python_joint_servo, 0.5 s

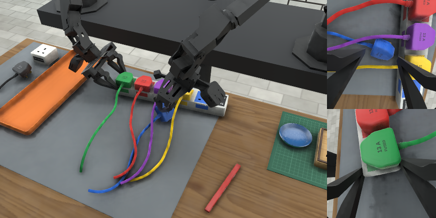R joints 36 36 101 58 39 74, 392 -91 791, -7 60 -79, 99 12 0, 60. L joints 36 39 77 21 57 110, 455 105 829, -6 -32 -94, -99 10 3, 60. Camera 997 360 1384, -64 -32 -70, -43 90 -2
right.servo_j([0.637, 0.621, 1.755, 1.010, 0.676, 1.299])
right.gripper.move(0.060)
left.servo_j([0.632, 0.689, 1.340, 0.365, 0.997, 1.920])
left.gripper.move(0.060)

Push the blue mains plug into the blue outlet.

right.servo_j([0.637, 0.621, 1.756, 1.010, 0.676, 1.300])
right.gripper.move(0.049)
left.servo_j([0.650, 0.693, 1.327, 0.314, 0.997, 1.961])
